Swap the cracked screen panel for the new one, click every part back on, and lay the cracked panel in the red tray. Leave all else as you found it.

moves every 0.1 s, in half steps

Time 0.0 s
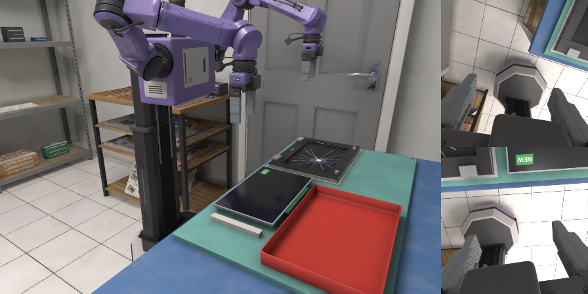C520 R517557469500600500455500411094e435484463 L588542558500600500455500411094e528463612

hold
B500500497
B500500490
B500500479
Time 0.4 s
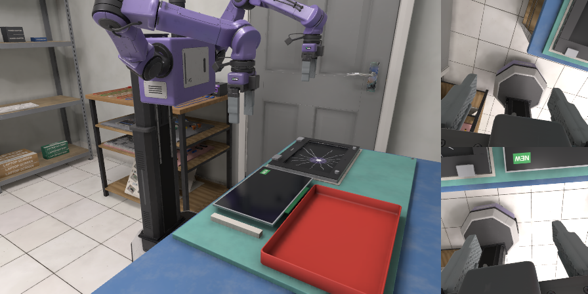C520 R515557468500600500453500412094e434484463 L587542556500600500453500412094e528463611

R498500499 B500500467
R497500498 L498500496 B500500457
B500500448
R497500498 B500500440
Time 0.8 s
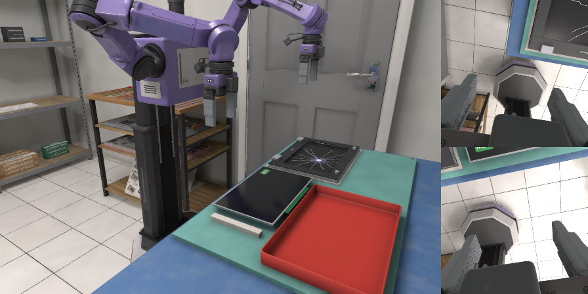C520 R499557460500600500442500419094e419484466 L582542537500600500442500419094e530463602

L498498499 B500500433
B500500428
B500500423
L498500499 B500500420
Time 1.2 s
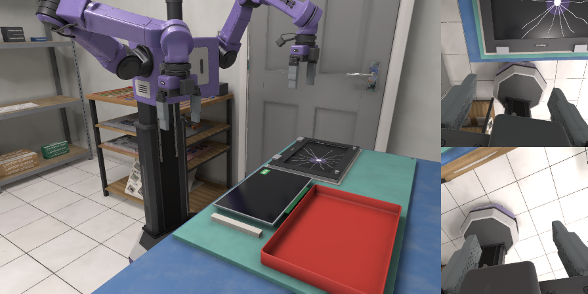C520 R470557452500600500426500433094e394484474 L567542510500600500426500433094e531463584

B500500418
R499500502 B500500417
B500500418
B500500421
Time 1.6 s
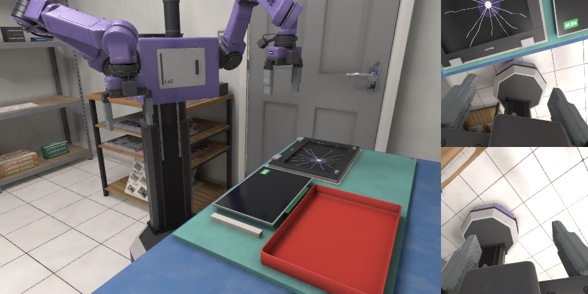C520 R436557451500600500412500453094e369484491 L545542483500600500412500453094e528463564

B500500426
B500500431
B500500438
B500500446
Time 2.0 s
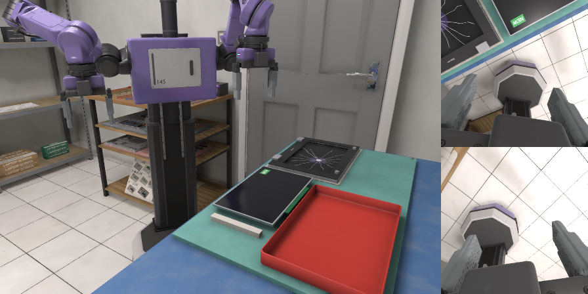C520 R410557456500600500404500471094e350484509 L523542467500600500404500471094e521463548

L502500501 B500500455
R503498499 L503500502 B500500464
B500500474
B500500485
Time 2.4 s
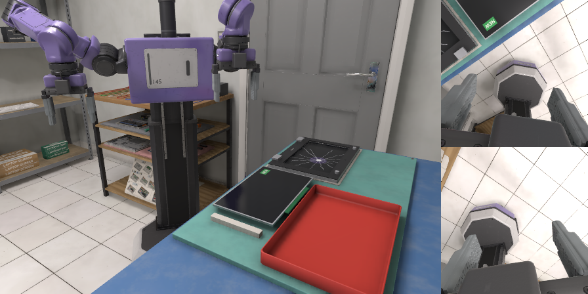C520 R397557461500600500402500480094e342484521 L511542460500600500402500481094e517463541

R504500501 L504500501
hold
R503500499
hold
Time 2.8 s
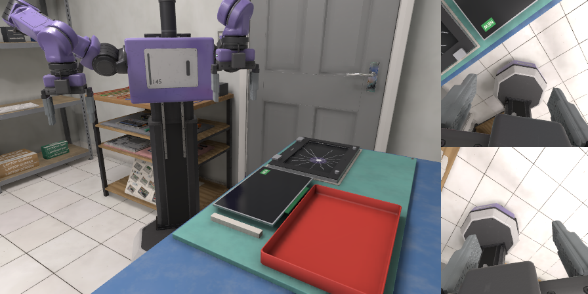C520 R397557461500600500402500481094e342484521 L511542460500600500402500481094e516463540

hold
hold
B502500500
B508500499
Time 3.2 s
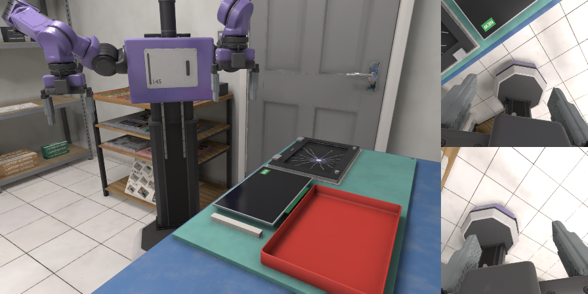C520 R397557460500600500402500481094e342484521 L511542460500600500402500481094e517463540

B519500498
B532500497
B543500496
B552500495
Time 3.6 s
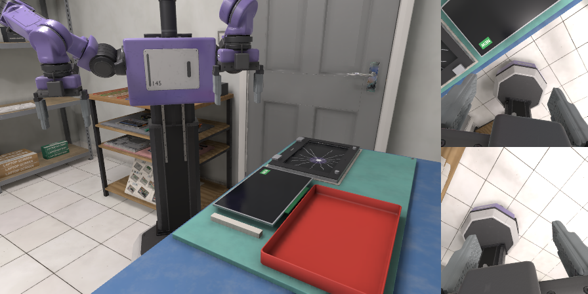C520 R399557447500600500402500482094e344484510 L512542445500600500402500482094e518463528

B558500494
B563499493
B567499493
B568500495
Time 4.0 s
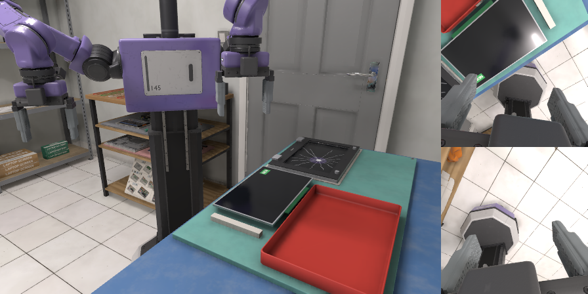C520 R401557421500600500401500484094e347484487 L514542417500600500401500484094e522463501

B566500496
B562500494
B557499493
B549500495
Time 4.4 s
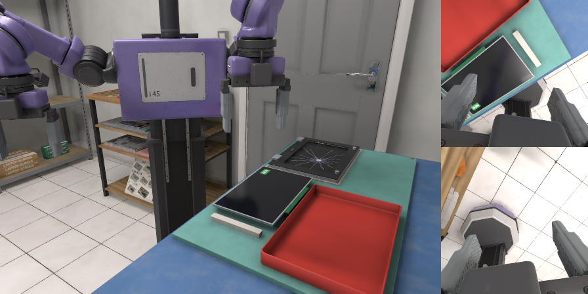C520 R403557396500600500401500485094e350484462 L516542390500600500401500485094e526463473

B540500497
B529500499
B518500498
hold
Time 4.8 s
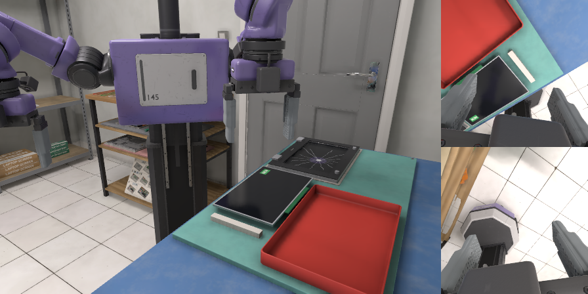C520 R404558385500600501401500486094e352484449 L517542379500600501401500486094e527463460

hold
hold
hold
hold
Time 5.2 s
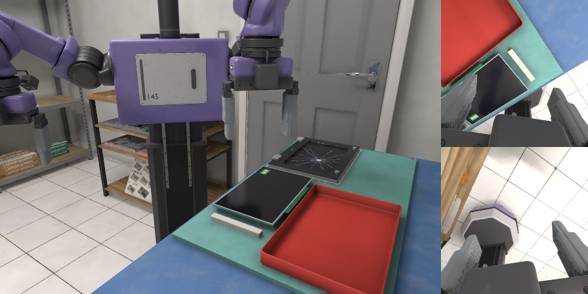C520 R404557386500600500401500486094e352484450 L517542380500600500401500486094e527463460

hold
B500500504
B500500512
B500500525
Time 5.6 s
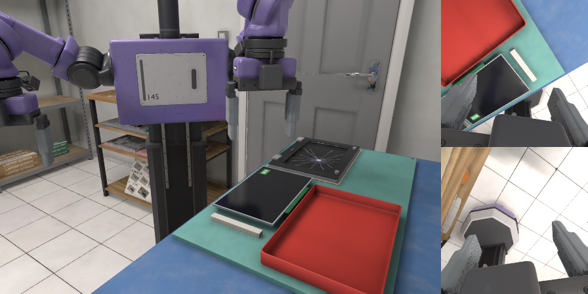C520 R406557385500600500401500484094e353484448 L520542381500600500401500484094e528463460

L504500501 B500500537
R506500499 B500500548
B501500556
R504498501 B501500564
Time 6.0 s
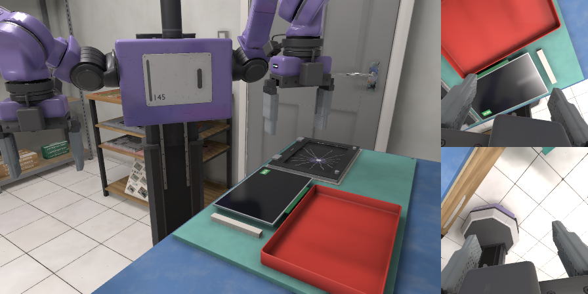C520 R426557378500600500405500469094e362484434 L539542391500600500405500469094e534463469

L502500501 B501500571
L502500501 B500500576
B500500579
R502500501 B500500581
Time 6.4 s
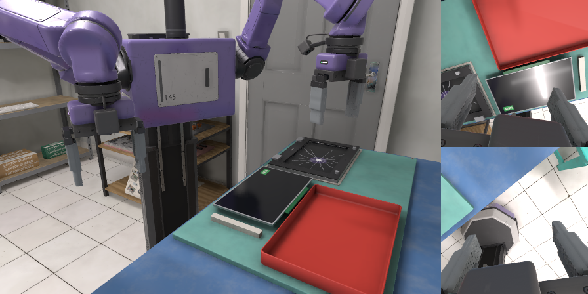C520 R457557373500600500414500449094e381484414 L564542411500600500414500449094e541463486

B501500581
B501500579
B501500574
B500500569
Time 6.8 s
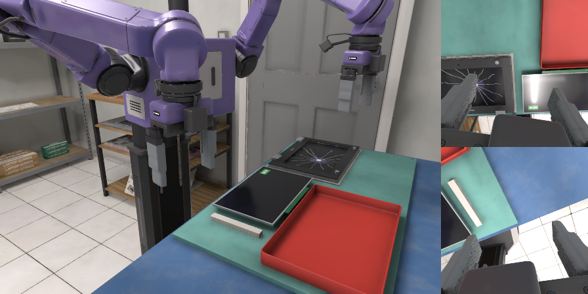C520 R488557375500600500428500431094e406484398 L584542436500600500428500431094e545463505

B500500562
R497498501 B500500553
B501500543
R497500498 B501500532
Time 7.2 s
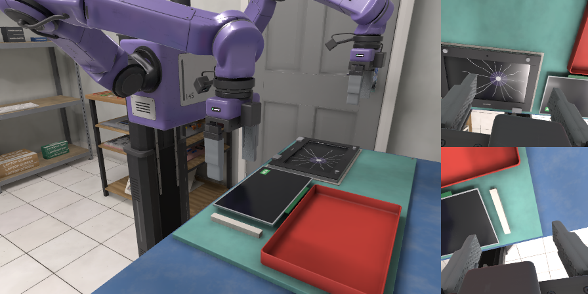C520 R508557381500600500439500421094e425484390 L593542455500600500439500421094e545463518

L498500496 B500500521
hold
R496500499
hold
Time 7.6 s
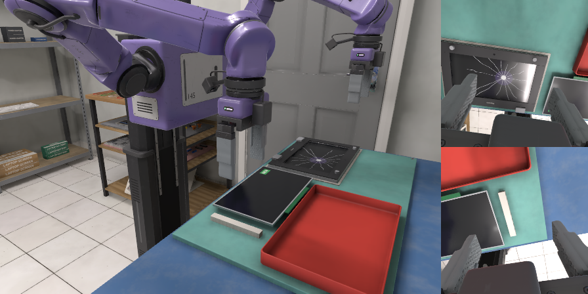C520 R510557382500600500441500419094e429484389 L594542458500600500441500419094e544463521

hold
hold
L500500500
hold
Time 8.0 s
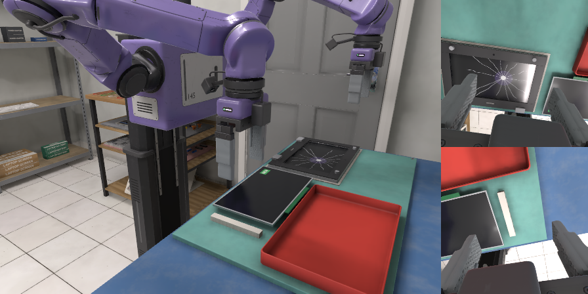C520 R510557382500600500441500419094e429484389 L594542458500600500441500420094e544463521

hold
hold
hold
hold
R509504523500500500460 L496508507498508499460
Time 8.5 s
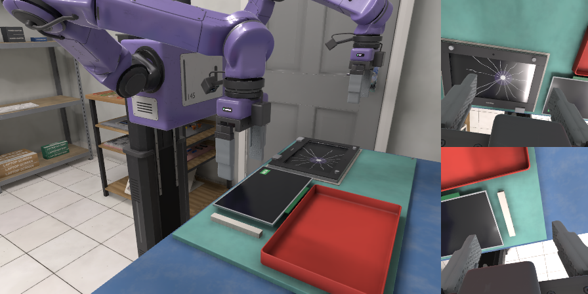C520 R510557382500600500441500419094e429484389 L594542458500600500441500420094e544463521

R517508547498500499460 L493514514494518498460
R528514581498498499460 L487524523491530499460
R536516601498498496485e543476511 L486530529489538498470
R541518616e555472515 L483536532488544497500
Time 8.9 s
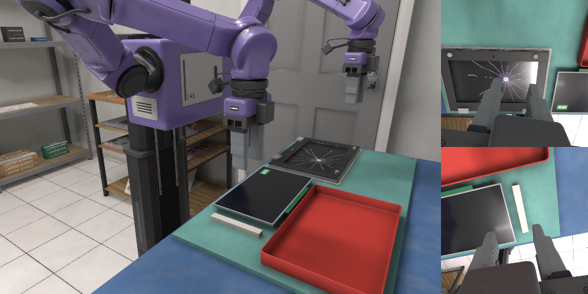C520 R514559393501600499441500419046e434480391 L592545461501600496429497429023e545461526

R544520618498498496500e563470520 L483536532488546497500
R543522620e573468527 L482536531487546498500
R543522620498498496500e577468532 L481536533487544498500
R542520621e581470537 L481536533485544497500
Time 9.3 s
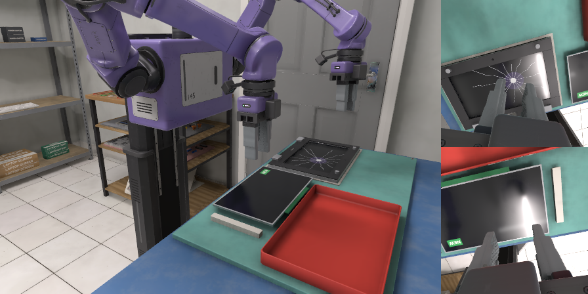C520 R522563414502600497442499419046e446475395 L589552466500599488412494452024e548460536

R545520621499498494500e586472545 L482536534488544497500
R544520622e588478551 L481536533488544497500
R545520621501498496500e590482557 L481536533488544497500
R543520620501498496500e588486563 L481536533487544498500
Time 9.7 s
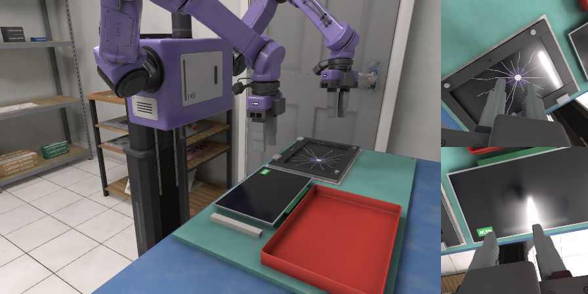C520 R529567435504600496443499418046e462470404 L586558472498598480403493478024e553461546

R545520621499498494500e586490569 L481536533487544498500
R545520621e585496575 L481536533487544498500
R545520621498498496500e581502580 L480536534488546497500
R543520620e576506584 L478536533488546497500
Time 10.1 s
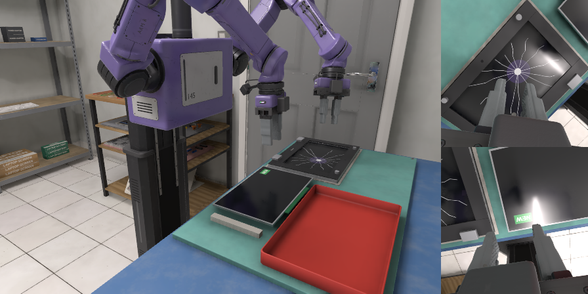C520 R537570455506600495444499417046e477469417 L583565478493596473400494506024e558466557

R542520619501498496500e571512585 L478536533488544497500
R537518604501500496500e557514576 L478536533488544497500
R530514585e545514563 L481536533488542497500
R521508552499500497500e527510539 L481532528488538497500
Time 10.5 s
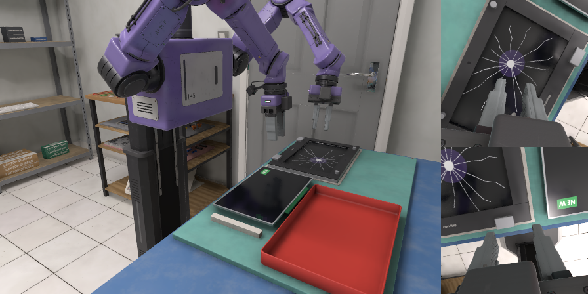C520 R544574474508600494444499417046e488471431 L579571484487594469406498533024e563472567

L485526523491532499500
R504500505 L490516515494520498500
hold
L497500501500502500500
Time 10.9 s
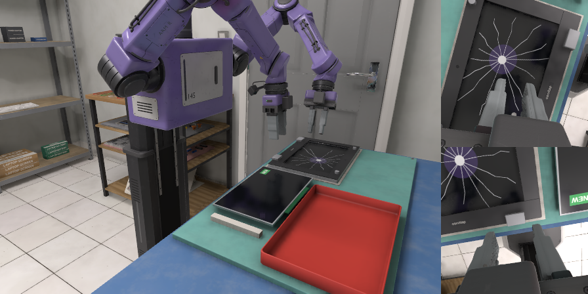C520 R545574477508599494444499417046e490472433 L577575487483593467412500547024e566477572

hold
hold
R500524500 L493508496495504504500
R498548499 L484516492488508507500
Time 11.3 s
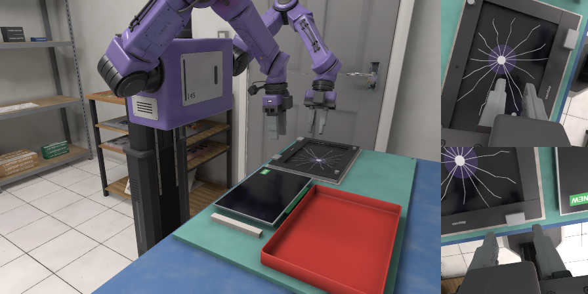C520 R545575477509599494444500417046e490472434 L577575487482592467412500547024e566478572

R498574499500498500500 L473528487482512512500
R500580500e534534513 L466534482477516516500
R500570500 L462538482475518517500
R500552500501500498500 L462540482475518517500
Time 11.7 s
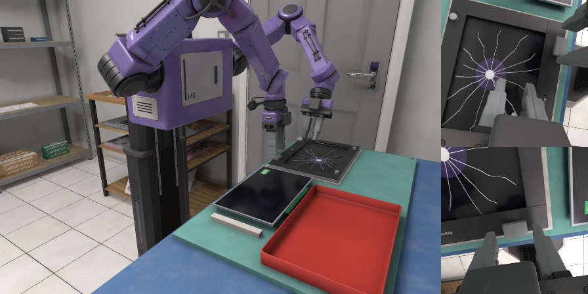C520 R545588477508599494445500417046e496477436 L571580484471586458417499555024e571488576

R498528499 L468548486480514513500
L478554490485510509500
R498502499 L489550495
L497538498
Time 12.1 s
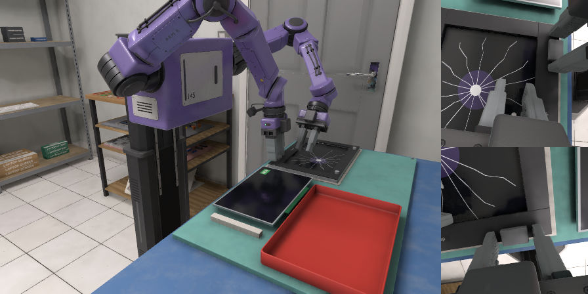C520 R545592477509599494445500417046e497479437 L567589482462579452421500561024e576499577

L498522499
R500500500
hold
hold
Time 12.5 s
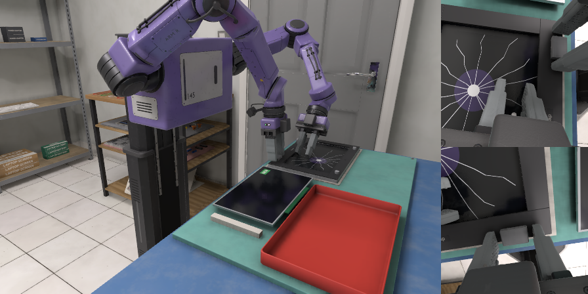C520 R545592477509599494445500417046e497479437 L567591482462579451421500561024e576500577

hold
hold
R500500500500500500460
R500500500500500500460
R500500500500500500466
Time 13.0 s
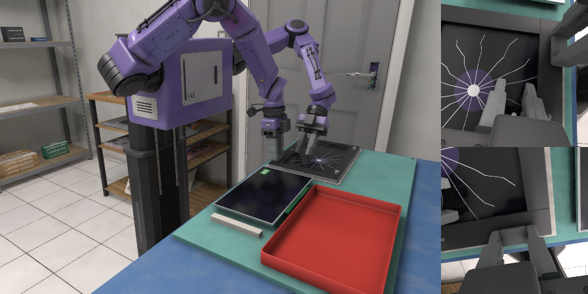C520 R545592477509599494445500417032e497479437 L567591482462579451421500561024e576500577

hold
R500498500 L499512502
R500492500 L500520500
R500486500 L500524500
R500478500 L500526500
R503478495501498503500 L500524500
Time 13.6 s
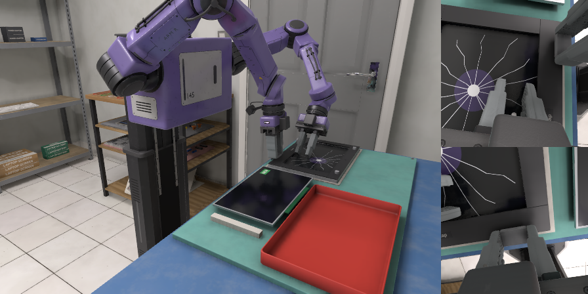C520 R544589477510599494445501417032e496478437 L567591482462578450421501561024e577500577

R510474488499492504500 L500520500
R518476476500484507500 L499516502
R524484463499474512500 L499510502
R529494452498466513500e508536445 L500506500
